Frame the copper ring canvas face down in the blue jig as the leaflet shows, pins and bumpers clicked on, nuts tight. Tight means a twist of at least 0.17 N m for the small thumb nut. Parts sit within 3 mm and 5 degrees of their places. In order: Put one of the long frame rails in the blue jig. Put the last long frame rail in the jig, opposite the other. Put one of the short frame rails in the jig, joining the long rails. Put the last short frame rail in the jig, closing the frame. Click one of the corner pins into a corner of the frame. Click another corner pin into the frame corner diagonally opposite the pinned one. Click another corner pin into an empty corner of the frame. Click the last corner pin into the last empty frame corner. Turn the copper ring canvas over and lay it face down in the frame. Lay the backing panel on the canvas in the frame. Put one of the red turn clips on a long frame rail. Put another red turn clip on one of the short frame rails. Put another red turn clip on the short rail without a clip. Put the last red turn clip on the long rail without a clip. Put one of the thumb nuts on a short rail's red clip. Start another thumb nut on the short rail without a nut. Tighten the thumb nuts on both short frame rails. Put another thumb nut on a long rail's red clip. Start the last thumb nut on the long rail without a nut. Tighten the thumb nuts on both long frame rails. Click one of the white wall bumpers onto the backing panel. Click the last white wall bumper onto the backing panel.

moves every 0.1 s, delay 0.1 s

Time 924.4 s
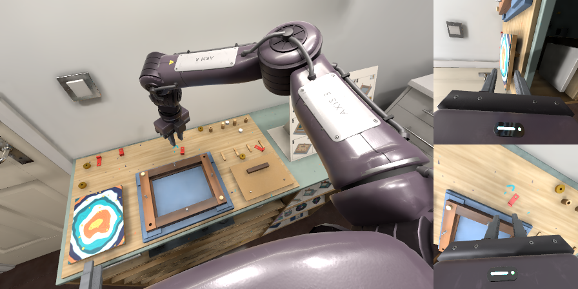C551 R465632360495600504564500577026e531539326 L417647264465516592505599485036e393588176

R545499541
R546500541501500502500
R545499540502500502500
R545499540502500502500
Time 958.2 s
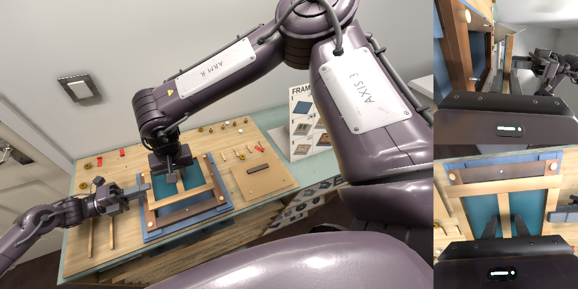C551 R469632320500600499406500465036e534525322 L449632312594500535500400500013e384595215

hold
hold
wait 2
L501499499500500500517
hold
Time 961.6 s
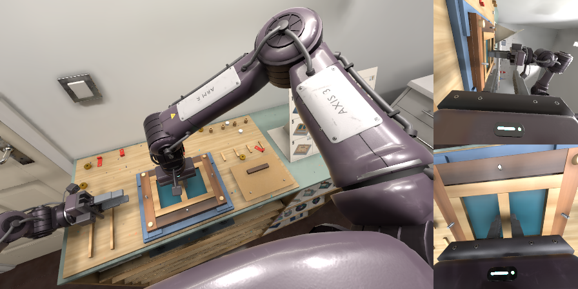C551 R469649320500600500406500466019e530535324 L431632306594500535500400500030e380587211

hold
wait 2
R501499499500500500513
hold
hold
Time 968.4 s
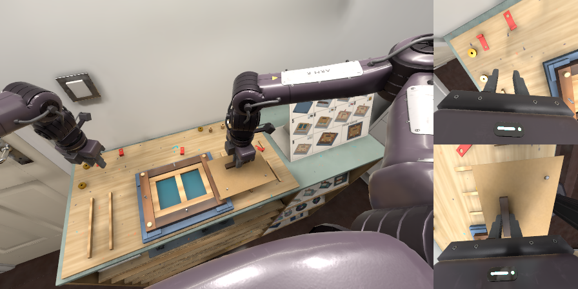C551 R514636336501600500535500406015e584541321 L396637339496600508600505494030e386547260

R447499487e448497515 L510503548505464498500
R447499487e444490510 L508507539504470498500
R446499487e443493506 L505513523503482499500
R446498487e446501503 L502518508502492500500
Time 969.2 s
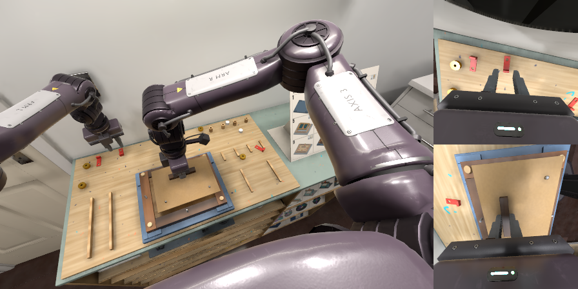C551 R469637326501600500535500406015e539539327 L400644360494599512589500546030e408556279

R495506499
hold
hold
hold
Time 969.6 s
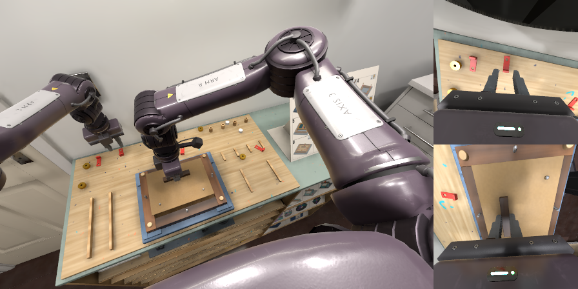C551 R466639325500600500535500406015e534541326 L400644360494599512589500546030e407556279

R501499498 L501500497
hold
L502499497
L502499496
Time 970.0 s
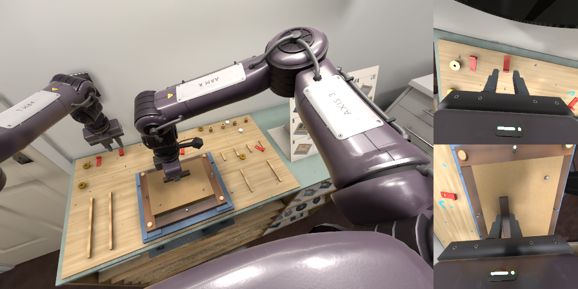C551 R466639325500600500535500406015e534541326 L400644360494599512589500546030e407556279

hold
hold
R501504499497500501500
R501509499494500502500
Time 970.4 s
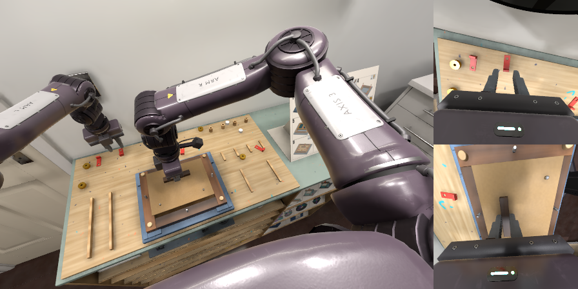C551 R466639325500600500535500406015e534541326 L400644360494599512589500546030e406556279

R502510499495499502500
R502508499
R502504501
R502501502
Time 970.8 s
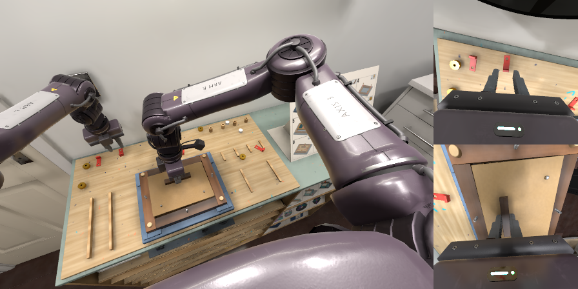C551 R466643325498600494536495407015e535544327 L400644359494599512589500546030e406556279

R502501501502500499500
R501503500504500499500
R501503499504500499500
R501503499504500499500
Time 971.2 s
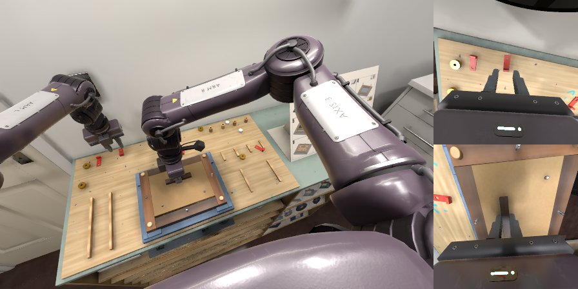C551 R466645326499600498535498406015e535545327 L400644360494599512589500546030e406556279

R501502498
R500500498
hold
R501499498
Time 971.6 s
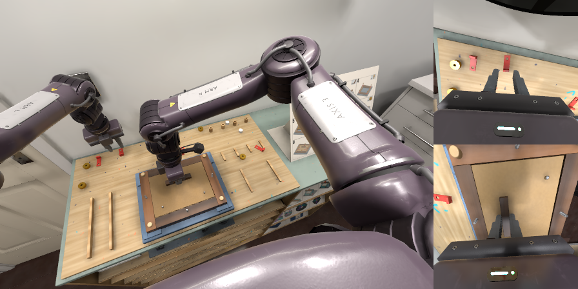C551 R466646325500600500535500406015e533545327 L400644360494599512589500546030e406556279

hold
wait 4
R502499499
hold
hold
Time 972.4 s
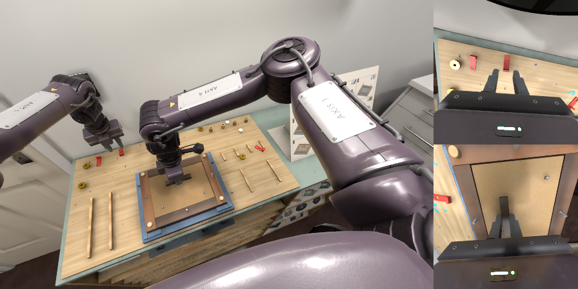C551 R466646325500600500535500406015e533545327 L400644360494599512589500546030e406556279

hold
L502507498
L502516498
L502518498
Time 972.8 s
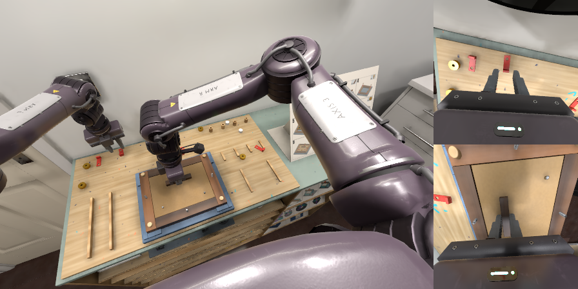C551 R466646325500600500535500406015e533545327 L401647360494599512589500546030e407557279

L502516498
L502514498
L502512497
L501506497
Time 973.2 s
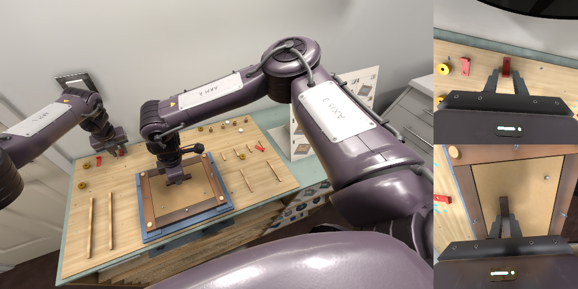C551 R466646325500600500535500406015e533545327 L401654360494599512589500546030e409562280

L501501497
hold
R501499499500500500515 L501499497500500500470
hold
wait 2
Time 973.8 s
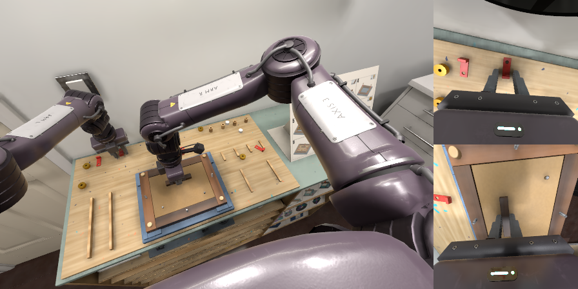C551 R466646325500600500535500406015e533545327 L401655360494599512589500546030e410563280

hold
hold
hold
hold
hold
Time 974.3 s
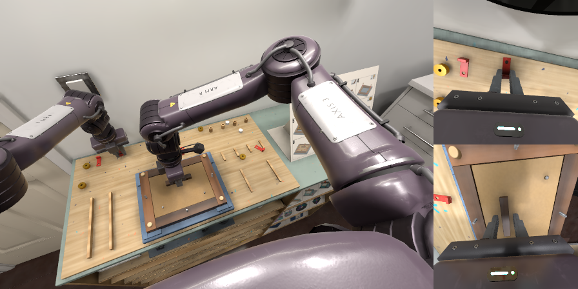C551 R466645325500600500535500406030e533545327 L401656360494599512589500546015e410563280

hold
L502498498
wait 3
R501486500 L501485497
R503474501500502500488 L502471496
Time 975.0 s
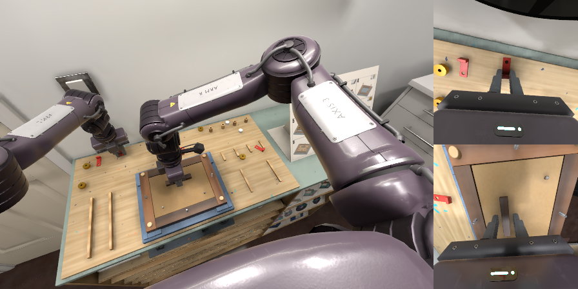C551 R466645325500600500535500406030e533545327 L401655360494599512589500546015e410563280

R514473505502512500500 L503463495500503500500
R528479511503524498500e521482501 L508464492499508501500
R541488519505535498500e525480500 L518469486497520502500
R551496524507544498500e531485500 L528477478495532503500e492474494
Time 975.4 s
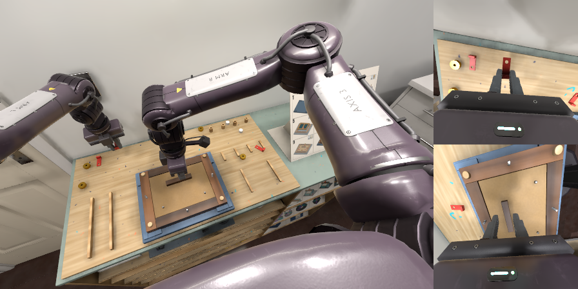C551 R472635328501600503517502402027e540538327 L402641359494599512591501541015e405555278

R555499525508547499500e536495500 L535488471494542503500e492476495
R555499525508548500500e539501500 L540496468493549502500e496483495
R555499525509548501500e538502498 L542500467493551501500e499488497
R554499525510547502500e534495494 L541500467494551501500e501489499
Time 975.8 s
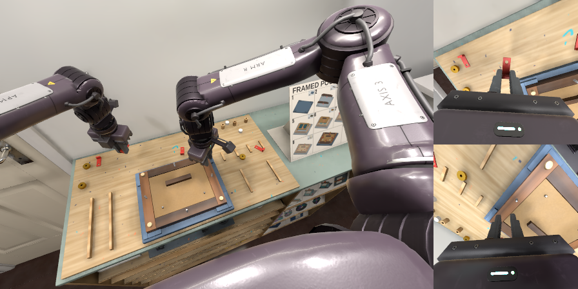C551 R495634339507599511450513414018e556534327 L416636348496600508598506480015e399545274

R554499525511547503500e533496493 L541500467495552500500e504489500
R554499525512547504500 L541500466495552499500e507488503
R554499524513547505500 L541499467495552498500e508490504
R554499525514546505500 L541499467496552498500e511491506
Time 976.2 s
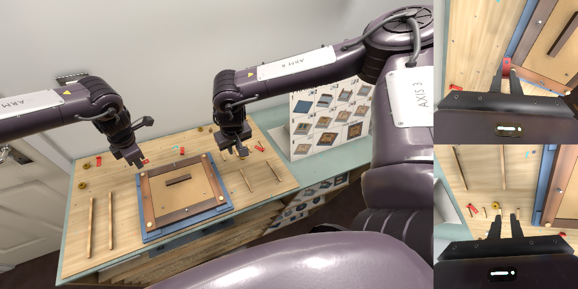C551 R519634351514597519406519472018e573534323 L434636333499600502554502416015e399539273

R553499525514545506500 L541499467496551497500
R549500523514543507500 L540499467496551496500
R539506517512533506500 L540500467497552495500
R526514511508522504500 L540500467497552494500
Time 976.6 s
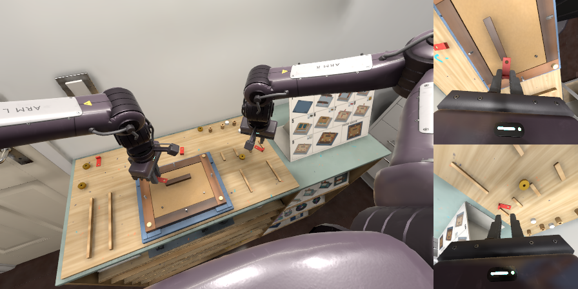C551 R541635362520594527409508542018e588538317 L452636319501600495478495402015e403535275

R512519505504512502500 L538499468498550494500
R503520501 L536500470498547494500
R499512499501500500500 L527503477498536495500
R499503498 L517506485499523496500
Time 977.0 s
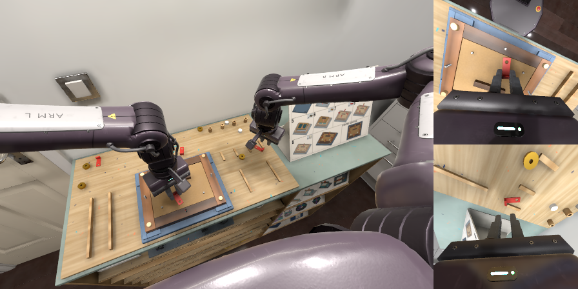C551 R549642366523593529420500561018e591543317 L469636306503599489416497445015e410532279

L508504491500511497500
L502501496
hold
hold
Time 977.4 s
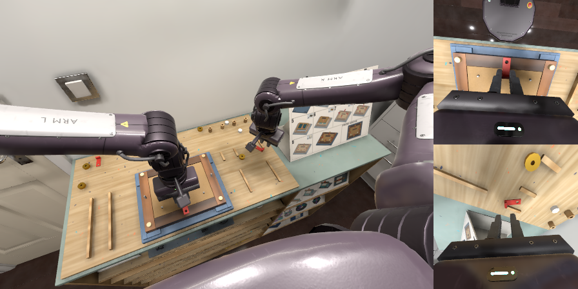C551 R549644365523593530420500560018e591543317 L474638302505599488406500465015e412533280

hold
R500499499
R499499499 L499500499
L498500500
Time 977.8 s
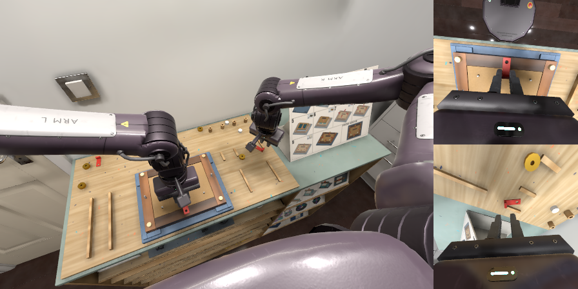C551 R549644365522593530420500560018e591543316 L474638302505599487407500464015e413533280

hold
hold
hold
L498505502500501500500
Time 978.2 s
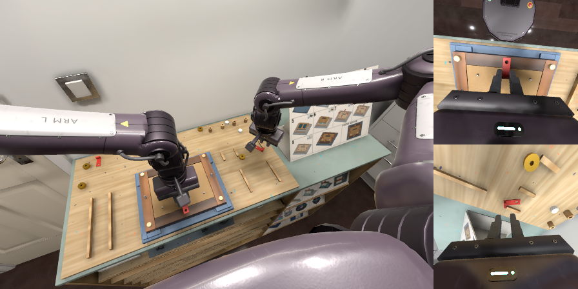C551 R548644365522593530420500560018e591543317 L474638302505599487407500464015e413533280

L497509504501501501500
R499499499 L498509503
L499505501
L499502500
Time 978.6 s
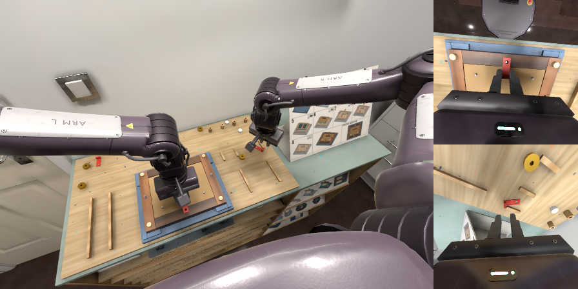C551 R548644366522593530420500560018e591543317 L473641304504599488406499465015e414534281

L499501500
L499502499
L499503499
hold
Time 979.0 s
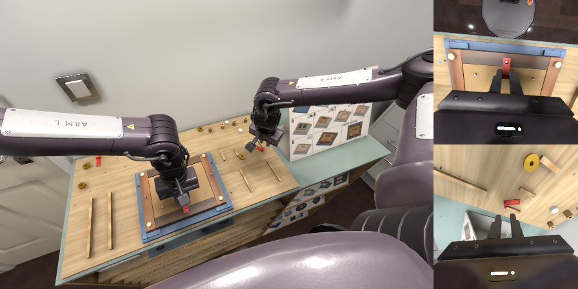C551 R548644366522593530420500560018e591543317 L473642304504599488406500465015e414535281

hold
hold
R499506499 L500506498
R499514499 L500511498
R500517499 L499508499
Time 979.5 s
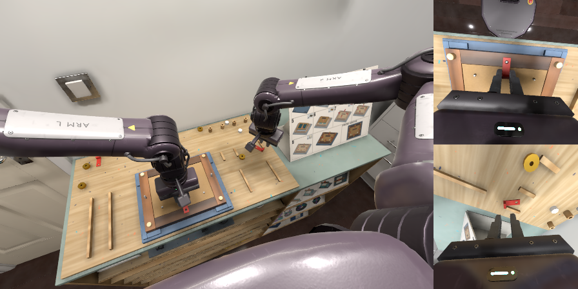C551 R548645366522593530420500560018e590544317 L473644304504599488406500465015e414536282

R500515499e497511503
R500513498e498514503
R500511498e498512503
R500506498
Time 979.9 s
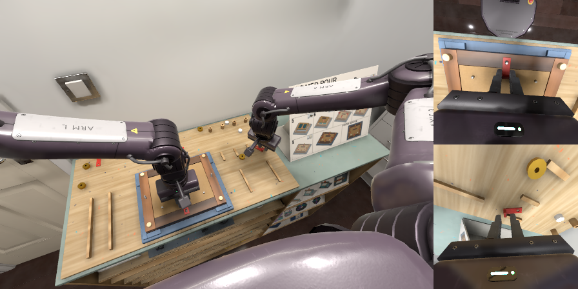C551 R548652366523593530420500560018e589548318 L473646304504599488406500465015e414537282

hold
hold
R499499499500500500482 L500500498500500500513
hold
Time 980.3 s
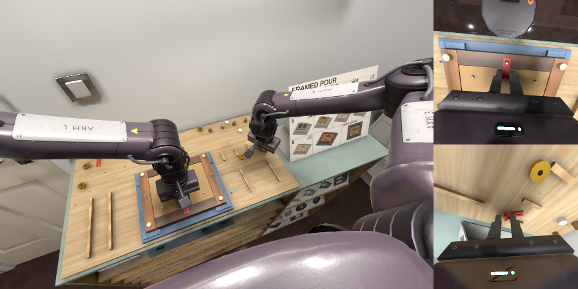C551 R548654366522593530420500560018e590549318 L473646304504599488406500465015e414537282

hold
hold
R500499498
L499500499
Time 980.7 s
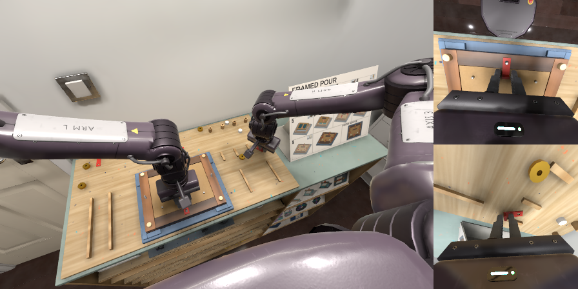C551 R548654366522593530420500560006e589549318 L473646304504599488406499465028e415537282

hold
hold
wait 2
R499487499 L499486499
R499474499500501500500 L497474500501498500500
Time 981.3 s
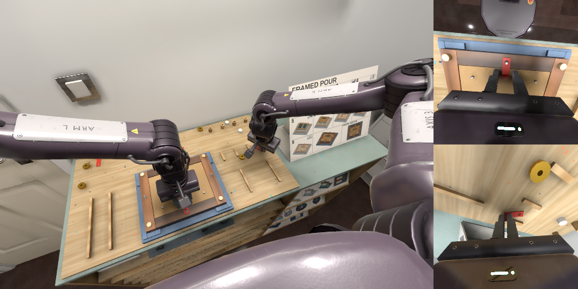C551 R548653365523593530420500560005e590549318 L473645304504599488406499465028e415537282

R498466497500502500500 L486473505501487502500
R496465495500504501500 L472479512501475503500
R487468491499512504500 L458489520502462504500e478497486
R475475485498522507500e482485509 L449497525502454505500
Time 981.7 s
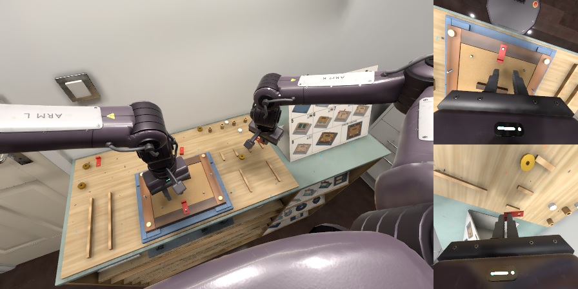C551 R547639365522593529424498565005e592545316 L465635309504600491419497441028e408533278

R464485478496534508500e466477516 L446500528502451505500
R456494473495542509500e455475518 L445500527503450504500
R453499470495546508500e452481516 L446500526504450504500
R453499468495548506500e456486512 L447499526504450503500
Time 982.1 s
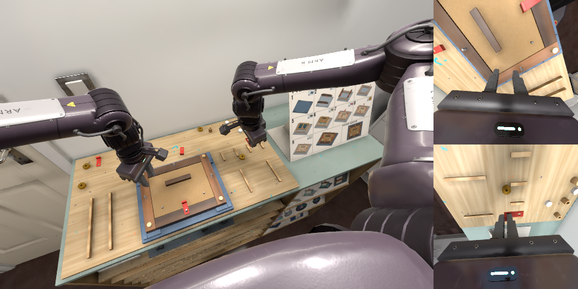C551 R531634355521597512468495595005e580537321 L441635321502600497482497402028e398534271

R453499468495549504500e456492510 L447498526504450502500
R453499469494549501500e458499509 L447499527504450501500
R452500470494548499500e457502507 L447500527504450501500
R452500470493548496500e458502504 L447499527504450500500
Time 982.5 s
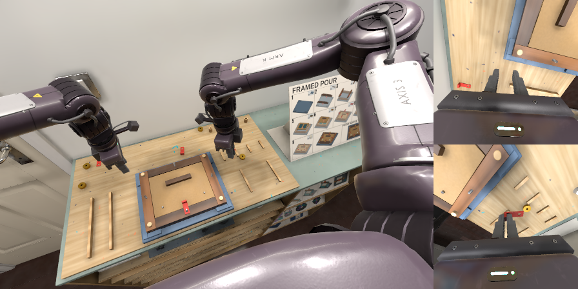C551 R510634342518598489541503591005e562533326 L418635334500600503556502417028e393539267

R454499470493546493500e459507503 L448499526505450499500
R458499472494542492500e464512502 L448499526506450498500
R469503479495532493500e472509500 L448499527506451498500
R482506487496520496500e481510500 L452500525505454498500
